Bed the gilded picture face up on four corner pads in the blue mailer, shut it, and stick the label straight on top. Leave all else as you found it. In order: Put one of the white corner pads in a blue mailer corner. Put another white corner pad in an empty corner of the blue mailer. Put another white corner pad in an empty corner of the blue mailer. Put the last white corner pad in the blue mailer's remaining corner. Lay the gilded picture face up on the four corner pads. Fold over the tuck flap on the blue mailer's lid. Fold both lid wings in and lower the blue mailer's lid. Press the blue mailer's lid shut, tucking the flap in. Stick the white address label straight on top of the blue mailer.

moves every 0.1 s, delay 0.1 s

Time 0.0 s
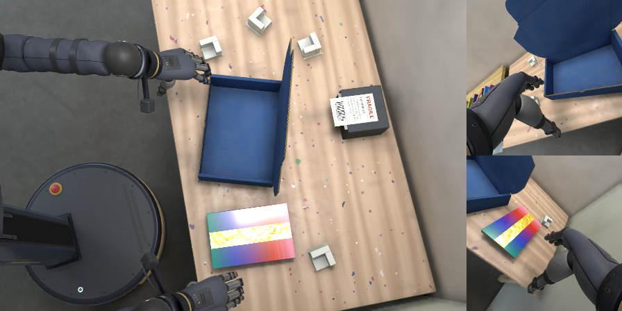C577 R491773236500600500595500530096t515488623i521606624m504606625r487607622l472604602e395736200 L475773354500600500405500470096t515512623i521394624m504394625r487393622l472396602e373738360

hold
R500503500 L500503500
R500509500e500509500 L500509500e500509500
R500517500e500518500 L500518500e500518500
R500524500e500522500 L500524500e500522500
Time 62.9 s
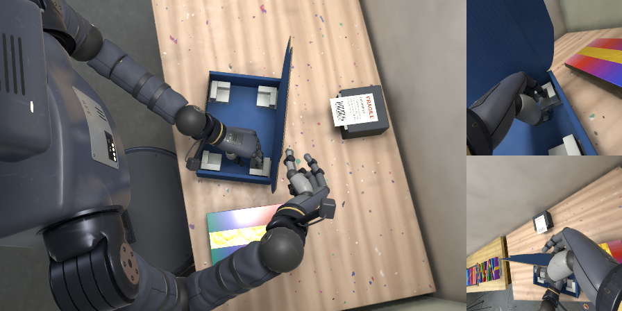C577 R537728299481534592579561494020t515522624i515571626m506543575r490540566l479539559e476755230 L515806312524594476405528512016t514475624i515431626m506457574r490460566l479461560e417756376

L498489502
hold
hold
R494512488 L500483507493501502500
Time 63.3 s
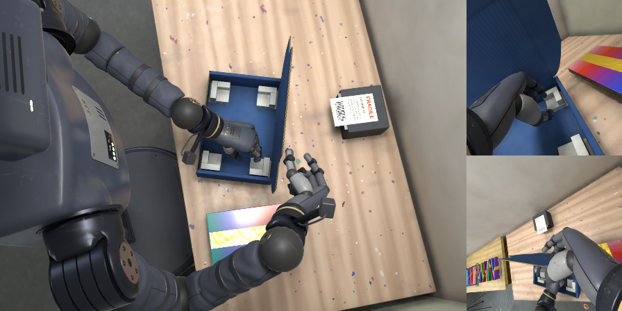C577 R537728299481534592579561494020t515522624i515571626m506543575r490540566l479539559e476755230 L514800314524594476405528512016t514475624i515431626m506457574r490460566l479461560e416755379

R488524477 L498466514485502505500
R483529474 L497458519483502505500
R482529475 L496460521483502505500
R481529477 L496461522482503505500e508469548
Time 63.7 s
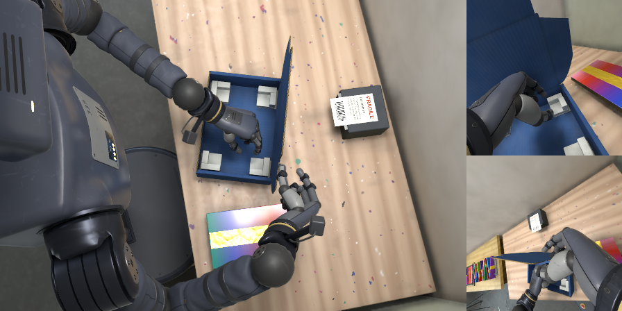C577 R533736291481534592579561494020t515522624i515571626m506543575r490540566l479539559e464756224 L513789318519590460404525510016t514475624i515431626m506457574r490460566l479461560e418750391

R480529479 L496462523482503506500e507464548
R478529481499500502500 L496463523482502506500e505461544
R476529482498501504500e459492495 L496464523482502506500e505458541
R475528483497501505500 L495465522483503506500
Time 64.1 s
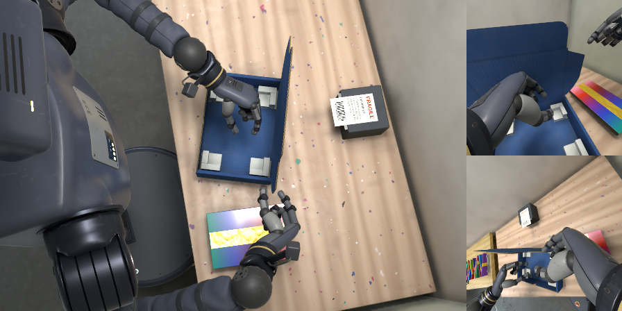C577 R524748282480534592578562494020t515522624i515571626m506543575r490540566l479539559e444754218 L511772327510578438402519507016t514475624i515431626m506457574r490460566l479461560e421735410

R475527485497501506500 L495465521483503505500
R479523489498501505500 L496471519485502504500e507452529
R483518492498501504500e478491494 L498478516488501504500e502467518
R484515493498501504500e483489487 L498481513490501504500e492487507
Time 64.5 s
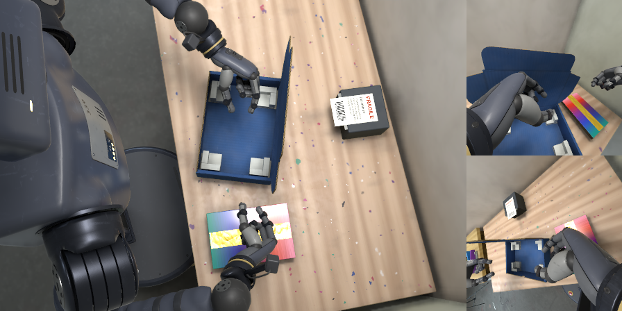C577 R513760276479535591573567490020t515522624i515571626m506543575r490540566l479539559e429750217 L509757335503562421401514507016t514475624i515431626m506457574r490460566l479461560e423716425

R482516493e481486485 L497479512489501504500e483502500
R476520493499500502500e472483492 L495472517486502504500
R470523492e465479496 L494466521483503505500
R466524494500500500500e464473489 L494464523482503505500
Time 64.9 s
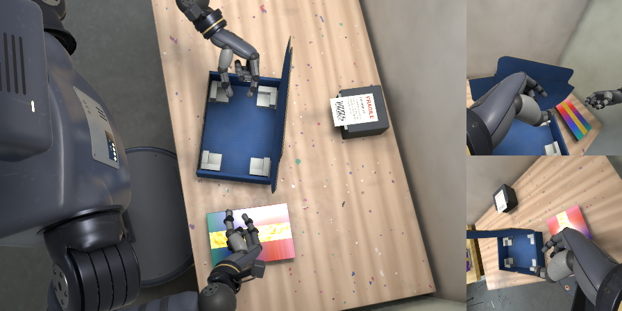C577 R505767273478536591570570489020t515522624i515571626m506543575r490540566l479539559e420745212 L508747342498548412401509507016t514475624i515431626m506457574r490460566l479461560e417713426

R469521496e470475489 L495465523482502505500
R483511497e484486495 L496465523482502505500
R496503499e495496500 L496465523482502505500e488501498
L496465523482503506500e488509494
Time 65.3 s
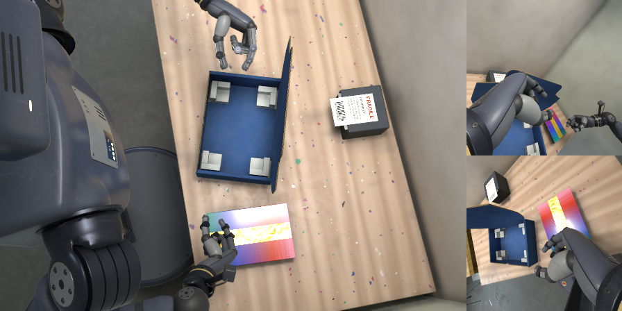C577 R493775271479536591570570489020t515522624i515571626m506543575r490540566l479539559e408735209 L505731352493524403400503508016t514475624i515431626m506457574r490460566l479461560e411712427

L496470520484503505500e491514492
L497483511491502503500e495510494
Le498504498
hold
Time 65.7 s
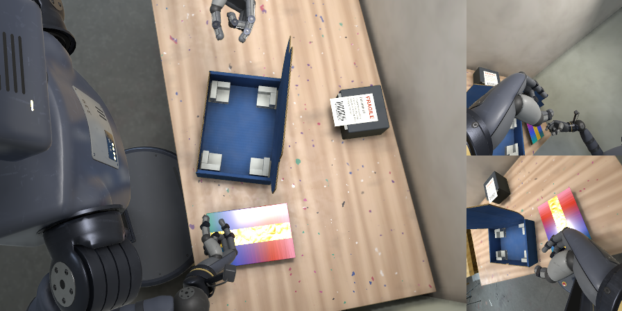C577 R494775271479536591570570489020t515522624i515571626m506543575r490540566l479539559e408735210 L504718360488503401401499511016t514475624i515431626m506457574r490460566l479461560e407715424

hold
L500500500
hold
Lt508497500i500497500m500500502
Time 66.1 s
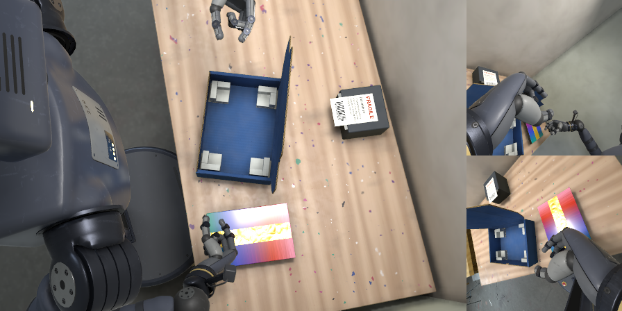C577 R494775271478536591570570489020t515522624i515571626m506543575r490540566l479539559e408736210 L504718359488503401401498512016t514475624i515431626m506457574r490460566l479461560e407715424

Lt533482496i499474499m499496522r500503508l500500502
Lt549462483i502448489m497460549r497485541l499498520
Lt544446466i510434474m496407537r493438553l490470543
Lt516440456i509454476m498400508r493402528l482428532
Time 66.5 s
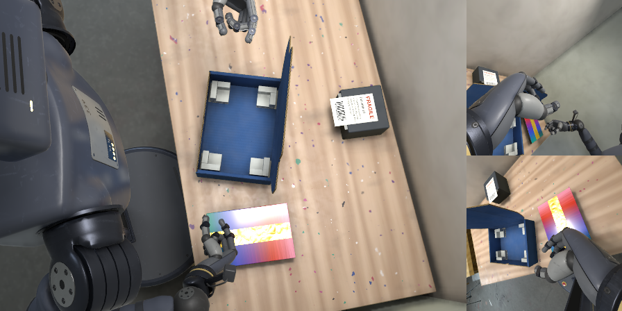C577 R494775271478536591570570489020t515522624i515571626m506543575r490540566l479539559e408736210 L503718359488503401401498512017t545461622i515407625m505452599r490462579l478462564e407715424

Lt493454464i508478484m501431483r495409492l483423508
Lt487474480i504493493m502476485l489448487
Lt490491494i503495495m501490490
Lt495497500i502496496r500495495l499493494
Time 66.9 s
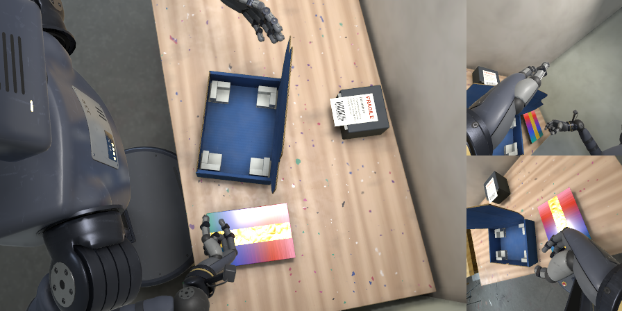C577 R494775271478536591570570489020t515522624i515571626m506543575r490540566l479539559e408736210 L504718360488503401401498512028t561399576i525360601m504353608r483360603l461386593e407715424

Rt508503501i500503500m500500502 Lt497499500l499495495
Rt534520496i501527498m499505522r500500511l500499503 Ll499496496
Rt550540482i502552488m498540549r498515540l499501519 Lt501500500r500500499
Rt544557465i508562475m498593536r493561553l491529543 Lt499499500l500499499
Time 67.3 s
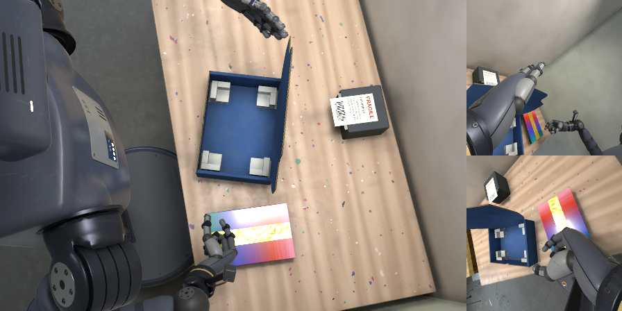C577 R494775271478536591570570489019t526526625i515577626m505543580r490539568l479539560e408736210 L504718359488503401401498512030t557397575i527356597m504347602r483355598l460378586e407715424

Rt514562455m499600508r493595527l482572532
Rt494546464i509520485r494591492l482577509 Lt500500499
Rt487525480i505509492
Rt492508494i503505495m501510490l498519488 Lr500500501
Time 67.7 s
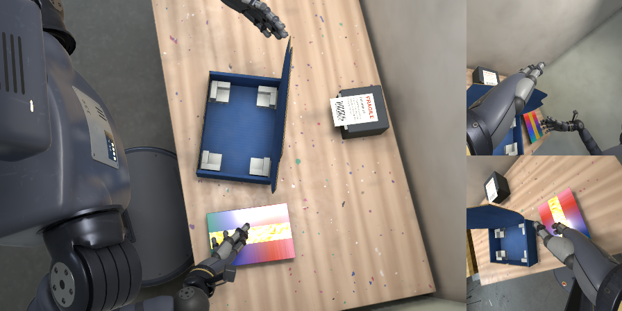C577 R494775271478536591570570489032t567594580i523638602m504643612r483627613l463599602e408736210 L504718359488503401401498512030t557397575i527356597m504347602r483355597l460377585e407715424

Rt494503500i501503496r500504495l500507494 Lt498499500
Ri501502497l500505495 B505500502
Ri501502497m500502498l499504496 Lt498499500 B517500505
Rt498501499 Lt501500500r500500499 B532500511
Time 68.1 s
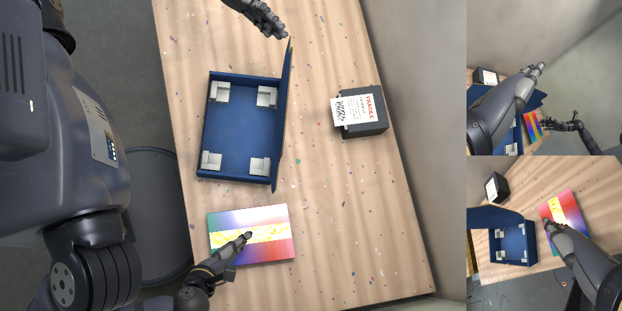C577 R494775271478536591571570489029t557603575i526641600m505653602r482644598l461620588e409736210 L504718360488503401401499512030t556396574i527356597m504347602r483355598l460377585e407715424

Rt501500499 Lt501500500 B545501515
Rt500500499 Lr500500499 B554501519
Lt499500500 B558501519
Lt501501500 B558501518
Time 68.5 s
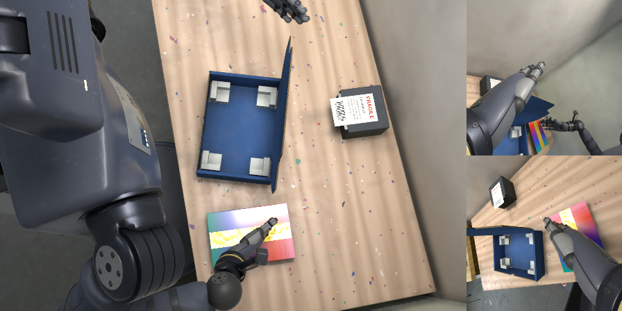C577 R512775280475536590571570491029t556604574i527641600m505654602r482645597l460623585e429735215 L518718369493503400400498507030t557396574i527356597m504347602r483355597l460377585e418715430

Lt499500500 B553501518
B544501515
B532500510
B517500504
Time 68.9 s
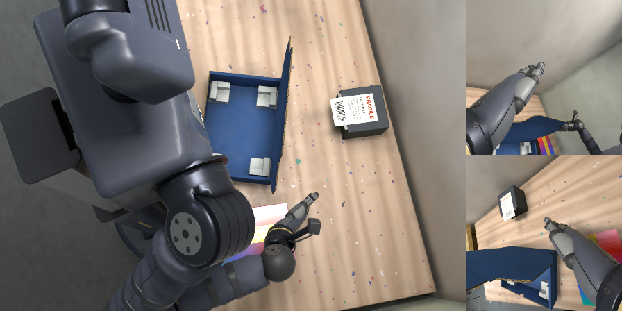C577 R534775293470536588571570495029t556604574i527641600m505654602r482645597l460623585e454736223 L536718382498503400400498502030t556396574i527356597m504347602r483355597l460377585e432715437

B505500498
B499500489
B499500476
R500500499 L501500499 B500500463
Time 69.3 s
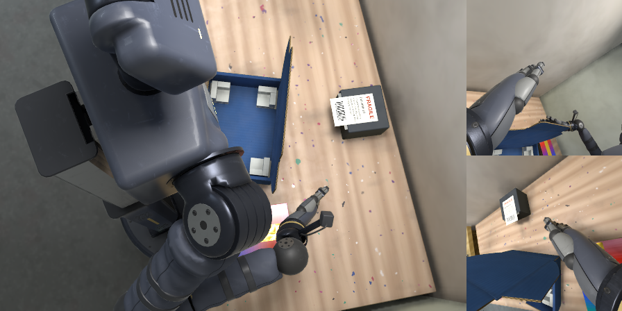C577 R537775295470536588571570495029t556604574i527641600m505654602r482645597l460623585e458736225 L539718383497503400400498503030t555396574i527356597m504347602r483355597l460377585e437715439

B501500452
R502501500 B501500443
R500500499500501500500 B501500436
L498499498 B501500430
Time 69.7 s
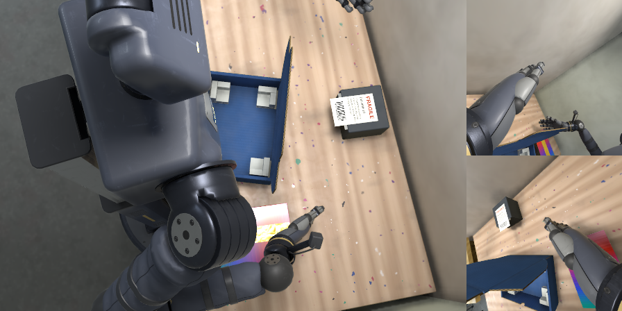C577 R535775285482537591570570485029t556604574i527641600m505654602r482645597l460623585e447735227 L549718372484502401401498516030t555396574i527356597m504347602r483355597l460377585e455716441

B501500425
R500500500 B501500422
L502500500 B501500421
R500500500 B501500423
